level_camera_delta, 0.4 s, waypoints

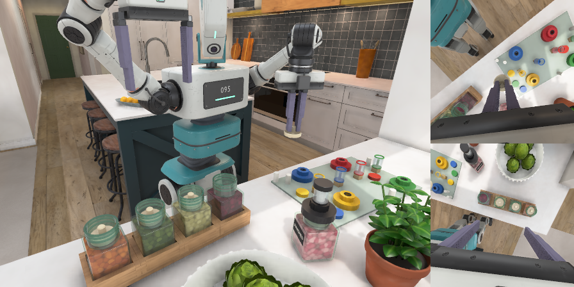R -118 92 568, 0 100 0, -76 0 -66, 128. L 239 262 748, 0 100 0, 100 0 4, 15. Base. Camera 500, 0 39 92, 100 0 0

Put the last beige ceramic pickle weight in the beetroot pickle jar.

R500500500 L485495491500502500495 B500500500
